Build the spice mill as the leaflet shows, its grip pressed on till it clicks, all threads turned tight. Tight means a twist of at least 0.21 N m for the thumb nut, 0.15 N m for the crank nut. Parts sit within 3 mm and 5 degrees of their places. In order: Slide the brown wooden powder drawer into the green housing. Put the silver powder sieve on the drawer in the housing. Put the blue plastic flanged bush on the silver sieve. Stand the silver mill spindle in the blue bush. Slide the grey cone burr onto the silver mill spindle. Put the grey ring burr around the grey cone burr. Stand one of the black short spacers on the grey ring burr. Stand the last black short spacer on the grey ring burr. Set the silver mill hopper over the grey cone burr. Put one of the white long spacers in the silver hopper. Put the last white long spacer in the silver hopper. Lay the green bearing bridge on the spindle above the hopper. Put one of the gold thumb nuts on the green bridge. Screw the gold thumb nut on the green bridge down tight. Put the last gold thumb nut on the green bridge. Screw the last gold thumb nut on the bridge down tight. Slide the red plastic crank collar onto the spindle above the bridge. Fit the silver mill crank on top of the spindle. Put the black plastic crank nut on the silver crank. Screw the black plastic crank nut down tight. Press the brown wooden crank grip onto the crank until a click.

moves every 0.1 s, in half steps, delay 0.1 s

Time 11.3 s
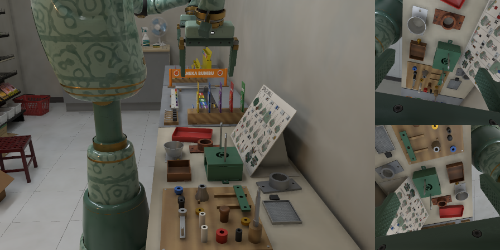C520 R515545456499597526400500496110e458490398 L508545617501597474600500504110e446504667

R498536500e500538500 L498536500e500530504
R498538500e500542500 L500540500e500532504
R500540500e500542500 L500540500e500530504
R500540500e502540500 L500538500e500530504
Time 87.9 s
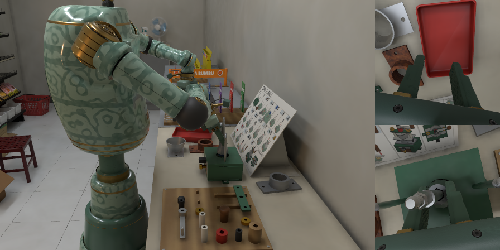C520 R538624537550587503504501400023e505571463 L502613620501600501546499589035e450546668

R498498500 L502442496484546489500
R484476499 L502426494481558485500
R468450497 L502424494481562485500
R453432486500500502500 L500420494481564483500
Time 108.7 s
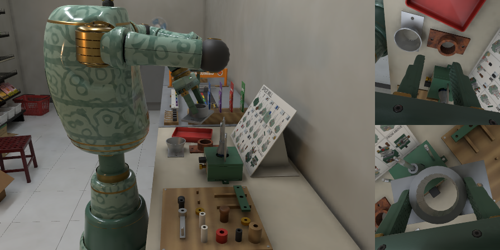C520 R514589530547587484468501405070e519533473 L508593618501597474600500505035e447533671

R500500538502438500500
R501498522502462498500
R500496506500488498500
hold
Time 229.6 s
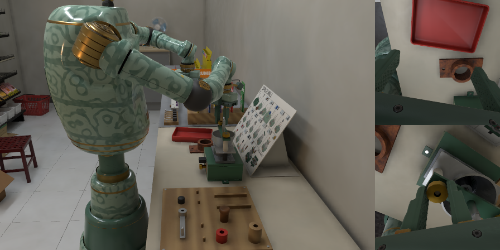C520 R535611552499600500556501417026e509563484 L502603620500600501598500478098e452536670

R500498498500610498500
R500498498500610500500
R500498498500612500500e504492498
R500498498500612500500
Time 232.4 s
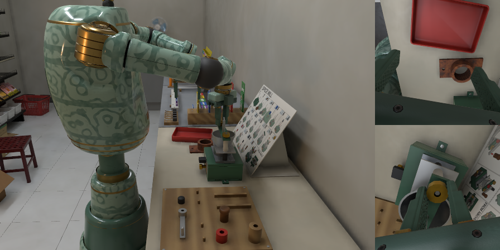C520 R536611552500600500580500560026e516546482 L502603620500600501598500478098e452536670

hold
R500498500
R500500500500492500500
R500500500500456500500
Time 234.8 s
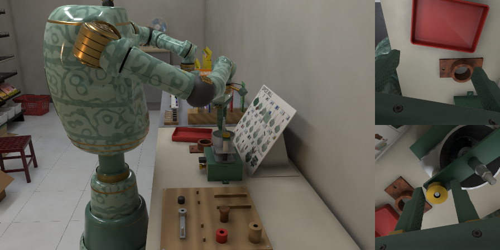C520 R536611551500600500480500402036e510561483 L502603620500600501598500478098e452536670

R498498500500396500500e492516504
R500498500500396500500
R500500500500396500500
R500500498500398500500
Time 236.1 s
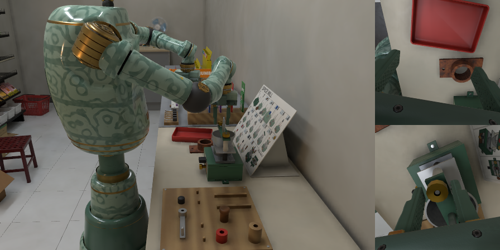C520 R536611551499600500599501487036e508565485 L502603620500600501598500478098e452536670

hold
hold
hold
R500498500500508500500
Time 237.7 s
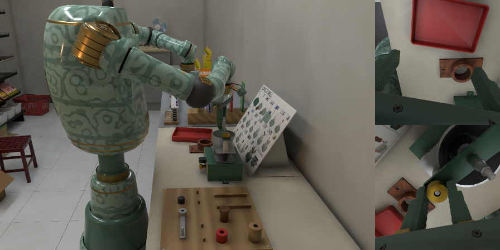C520 R535611552500600501447500415026e510561483 L502603620500600501598500478098e452536670

R500500498500604500500
R500500496500604500500
R500500496498604500500
R500500496498604500500e504492500
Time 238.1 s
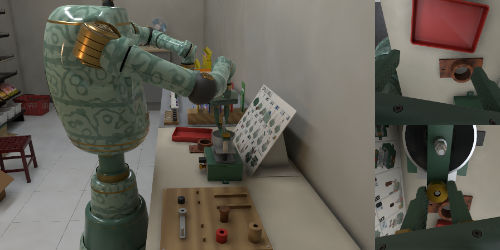C520 R536611552500600500401500487026e512557483 L502603620500600501598500478098e452536670

R500500496500604500500
R500500496500604500500
R500500496498604500500
R498500496498604500500
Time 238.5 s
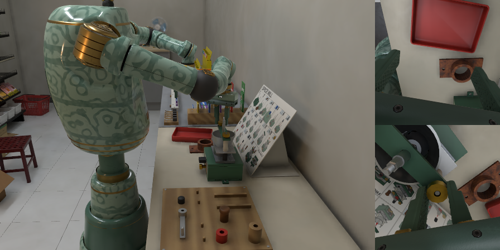C520 R536611552500600500420500561026e513555482 L502603620500600501598500478098e452536670

R498500496500604500500
R498500496500604500500
R498500498498604500500e502490498
R498500498500604500500
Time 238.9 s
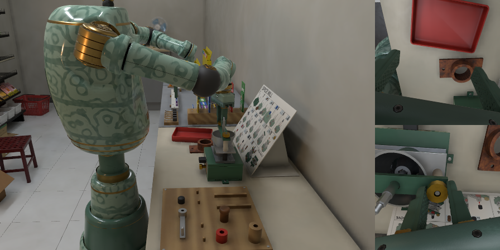C520 R536611552500600500477500597026e514552482 L502603620500600501598500478098e452536670

R498500498500604500500
R498500498500604500500
R498500498500606500500
R498500498500598500500
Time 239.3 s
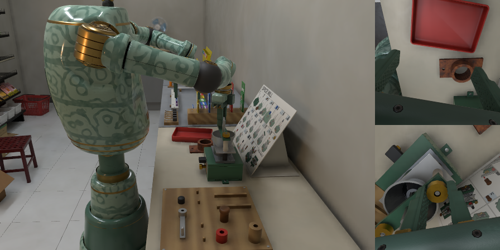C520 R536611552500600500561500579026e516548482 L502603620500600501598500478098e452536670

R498500498500560500500
hold
hold
R498500500500500500500
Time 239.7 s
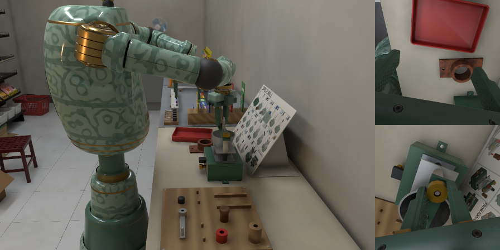C520 R536611552500600500580500560026e516547482 L502603620500600501598500478098e452536670

hold
R498500500500500500510
hold
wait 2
R500498498500492500500
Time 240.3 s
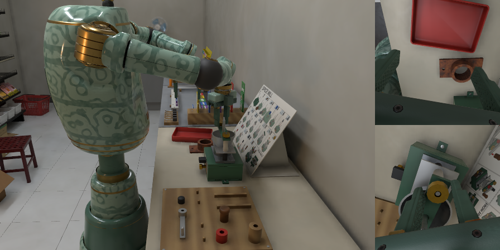C520 R536611552500600500580500560036e516547482 L502603620500600501598500478098e452536670

R500498498500456500500
R500500500500418500500
R500500500500400500500e494522502
R500498500500396500500
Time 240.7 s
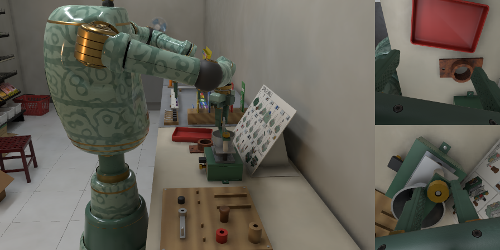C520 R536611552500600500549500587036e515550482 L502603620500600501598500478098e452536670

R498500500500396500500
R500500500500396500500
R500500500500396500500
R500498500500396500500
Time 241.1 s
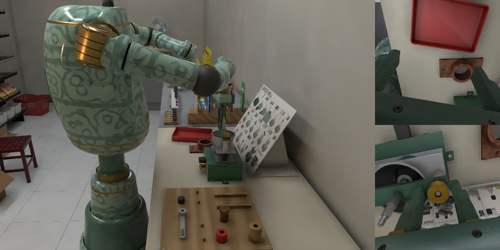C520 R536611551500600500472500596036e514553482 L502603620500600501598500478098e452536670

R498498500500396500500
R498500500500396500500
R500500498500396500500
R500500500500396500500
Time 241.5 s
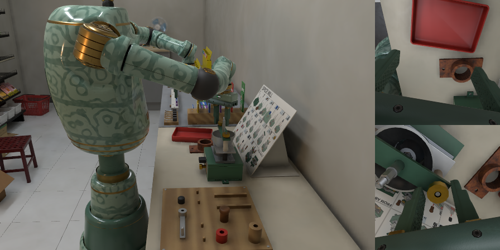C520 R536611552500600500418500557036e513555482 L502603620500600501598500478098e452536670

R500500500500396500500
R498500500500396500500e492518504
R498498500500398500500
R498500500500396500500
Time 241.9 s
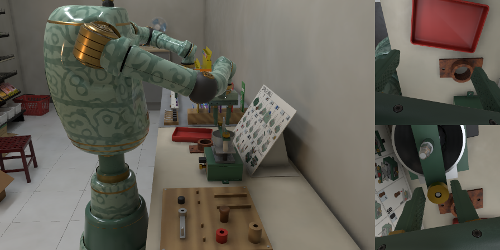C520 R536611552500600500402500482036e512558483 L502603620500600501598500478098e452536670

R500500500500396498500
R500500500500396498500
R500498500500396500500
R498498500500396500500
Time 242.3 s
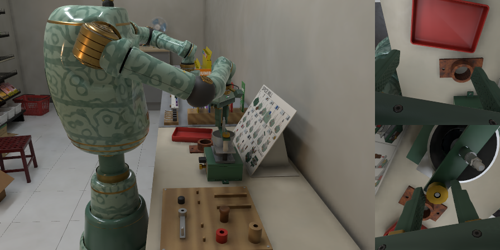C520 R536611552500600500451500413036e511561483 L502603620500600501598500478098e452536670

R498500500500396500500
R500500500500396500500
R500498500500396500500
R500498498500396500500e492514504
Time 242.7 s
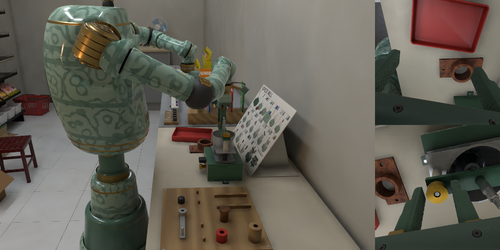C520 R536611552500600500518500402036e510562484 L502603620500600501598500478098e452536670

R498500500500396500500
R498500500500396500500
R500498500500396500500
R500500500500404500500
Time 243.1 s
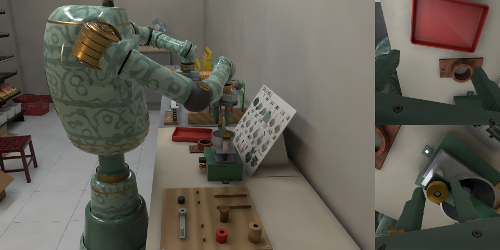C520 R536611552500600500582500443036e508565485 L502603620500600501598500478098e452536670

R498500500500440500500
R498500500500478500500
hold
hold
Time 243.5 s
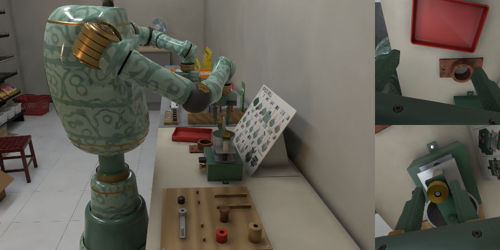C520 R535611552500600500599500487036e508565485 L502603620500600501598500478098e452536670

R500498498500502500464
hold
hold
hold
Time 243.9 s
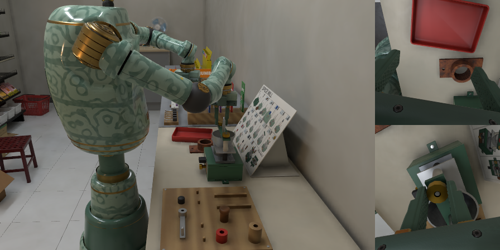C520 R536611552500600500599500486026e508565485 L502603620500600501598500478098e452536670

R500498500500506500500
R500498500500542500500
R500498500500584500500
R500498500500602500500e502496496
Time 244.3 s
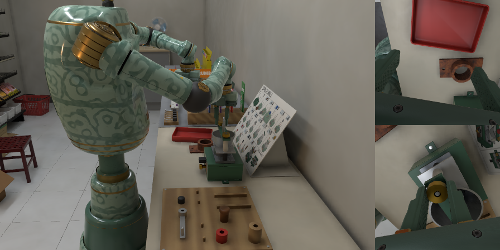C520 R536611552499600500590500456026e508564485 L502603620500600501598500478098e452536670

R500498498500604500500
R500498498500604498500
R500498498500604498500
R500498498500604500500
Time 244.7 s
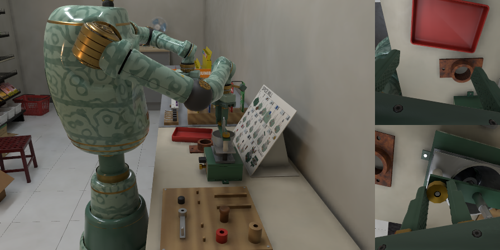C520 R536611552500600500532500405026e509563484 L502603620500600501598500478098e452536670

R500498498500604500500
R500498498500604500500e502494498
R500498498500604500500
R500498498500604500500
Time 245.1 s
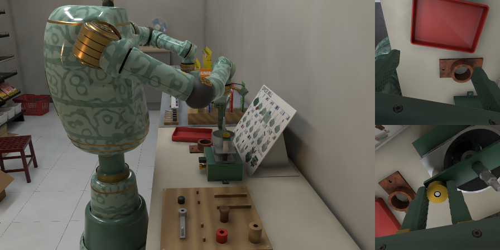C520 R536611552500600500456500410026e510561483 L502603620500600501598500478098e452536670

R500498498500604500500
R500498498500604500500
R500498496498604500500
R500498496498604500500
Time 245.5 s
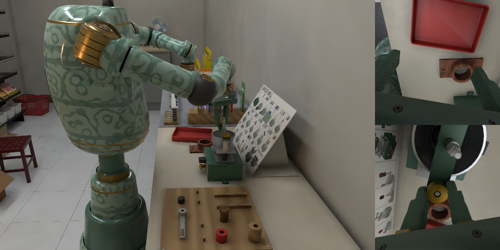C520 R536611552500600500405500468026e512558483 L502603620500600501598500478098e452536670

R500498496498606500500e504492498
R500498496500606500500
R500498496500604500500
R500498496498604500500
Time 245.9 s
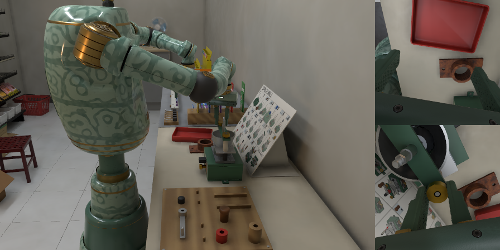C520 R536611552500600500407500536026e512557482 L502603620500600501598500478098e452536670

R500498496498604500500
R500498496500604500500
R500498496500604500500
R500498496498604500500e504490500
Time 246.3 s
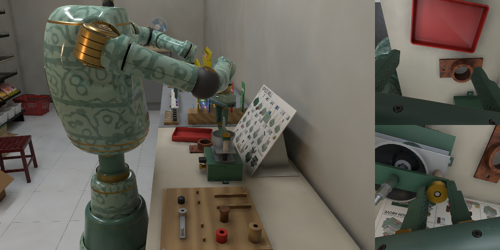C520 R536611552500600500468500595026e514553482 L502603620500600501598500478098e452536670

R500498498498604500500
R500498498500604500500
R500498498500606500500
R500498498500604500500
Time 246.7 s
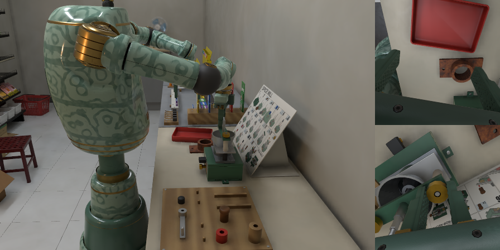C520 R536611552500600500545500589026e515550482 L502603620500600501598500478098e452536670

R500498498498596500500
R500498498498560500500
R500498498500522500500
hold
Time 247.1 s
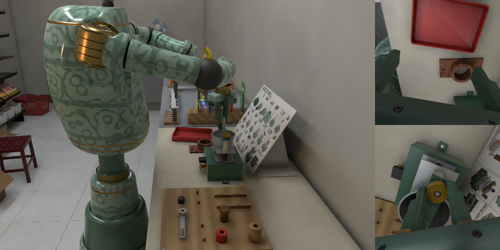C520 R536611552500600500580500560026e516547482 L502603620500600501598500478098e452536670

hold
R500498498500500500510
hold
hold
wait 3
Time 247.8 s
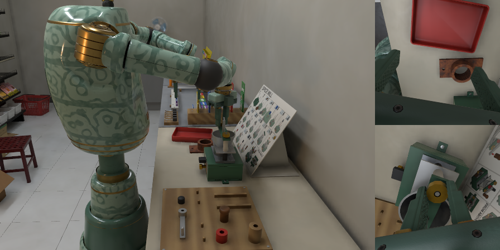C520 R536611552500600500580500559026e516547482 L502603620500600501598500478098e452536670

hold
hold
R498500500500476500500
R498500500500434500500
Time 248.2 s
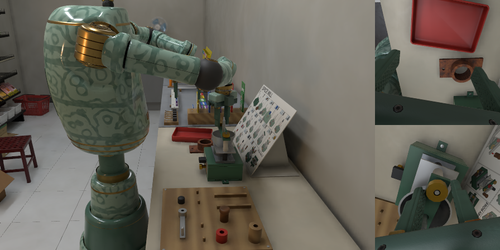C520 R536611551500600500579500561036e516547482 L502603620500600501598500478098e452536670

R498498500500406500500
R500498500500398500500
R500500500500396500500e492522502
R498500500500396500500
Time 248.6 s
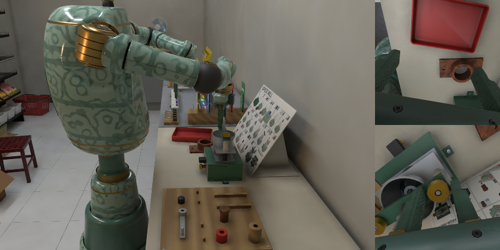C520 R536611551500600500512500599036e515551482 L502603620500600501598500478098e452536670

R498500500500396500500
R500500500500396500500
R500500500500396500500
R498500500500396500500
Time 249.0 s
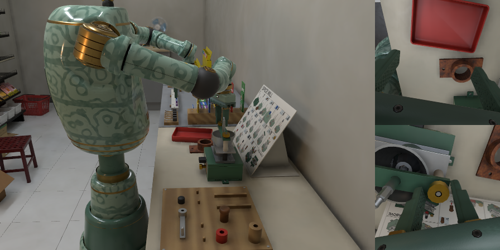C520 R536611551500600500447500585036e514554482 L502603620500600501598500478098e452536670

R500498500500396500500
R500498500500396500500
R500500500500396500500
R498500500500396500500
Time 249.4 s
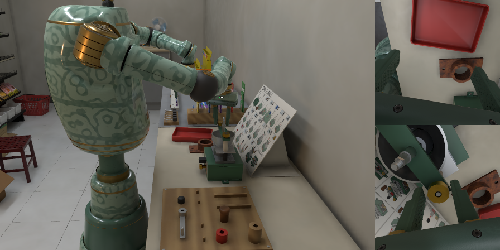C520 R536611551500600500402500522036e513556483 L502603620500600501598500478098e452536670

R498498498500396500500
R498498500500396500500
R500500500500396500500
R500500500500396500500e492518504
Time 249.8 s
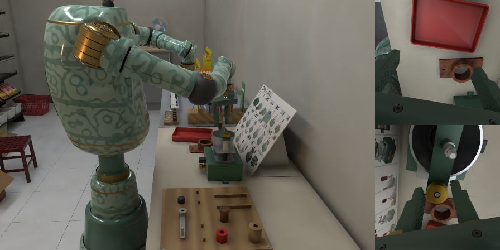C520 R536611551500600500416500446036e512558483 L502603620500600501598500478098e452536670

R500500500500396500500
R500498500500396500500
R498498500500396500500
R498500500502396500500
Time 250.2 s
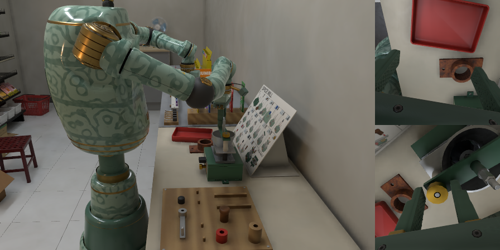C520 R536611551500600500488500401036e510562484 L502603620500600501598500478098e452536670

R500500500500396500500
R500498498500396500500
R498498500500396500500
R498500500500396500500
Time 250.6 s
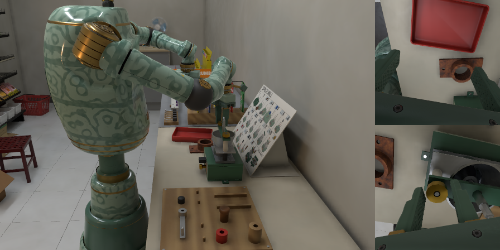C520 R536611551500600500562500421036e509564484 L502603620500600501598500478098e452536670

R500500500500396500500
R500500500500396500500
R500500500500420500500
R498500500500460500500
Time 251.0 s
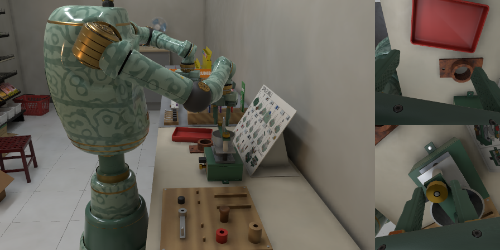C520 R536611552500600500597500476036e508565485 L502603620500600501598500478098e452536670

hold
hold
R500498498
R500498498500502500464
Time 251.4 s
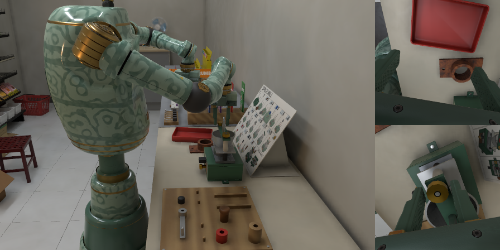C520 R536611551500600500599500486036e508565485 L502603620500600501598500478098e452536670

hold
hold
hold
R500500500500522500500e496504502
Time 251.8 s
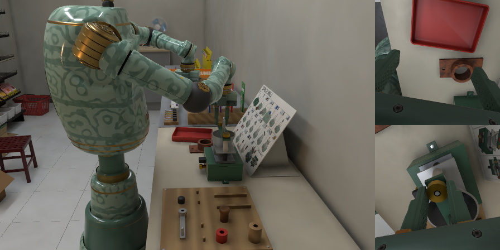C520 R536611551500600500599500485026e508565485 L502603620500600501598500478098e452536670

R500500500500564500500
R500500500500594500500
R500500500500604500500
R500500498500604500500
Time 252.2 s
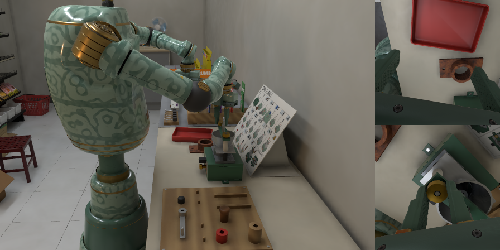C520 R535611552499600500572500431025e509564485 L502603620500600501598500478098e452536670

R502500498500604498500e502496496
R502500498500604498500
R502500498500604498500
R502500498500606500500
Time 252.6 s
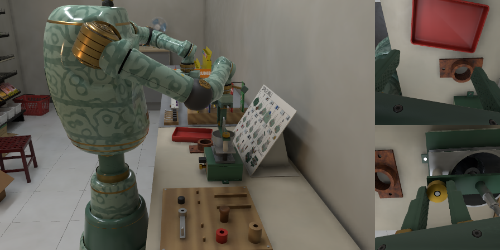C520 R535611552500600500503500400025e510562484 L502603620500600501598500478098e452536670

R502500498500606500500
R502500498500604500500
R502500496498604500500
R502500496498604500500e504494498
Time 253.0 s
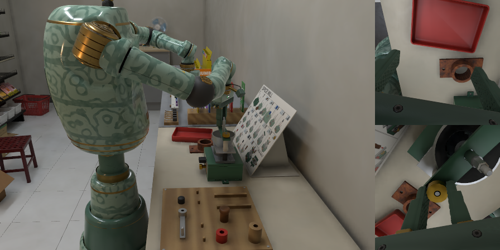C520 R536611552500600501439500421025e511560483 L502603620500600501598500478098e452536670

R502500496498604500500
R502500496498604500500
R500500496498604500500
R500500496498604500500
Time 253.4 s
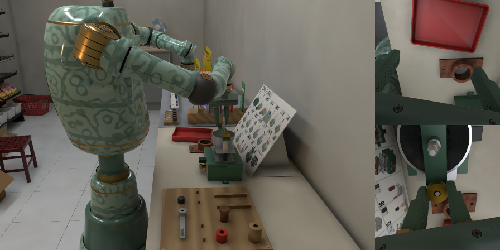C520 R536611552500600501400500497025e512558483 L502603620500600501598500478098e452536670

R500500496498604500500
R500500496498604500500e502492498
R500500496498604500500
R500500496498604500500
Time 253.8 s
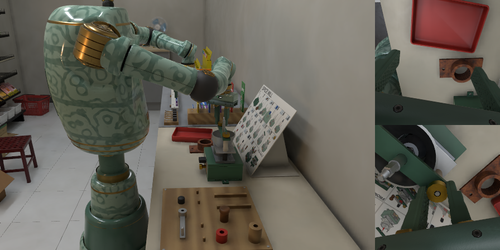C520 R536611552500600500427500569025e513555482 L502603620500600501598500478098e452536670

R500500496500604500500
R500500496500604500500
R500500496500604500500
R500500496500604500500
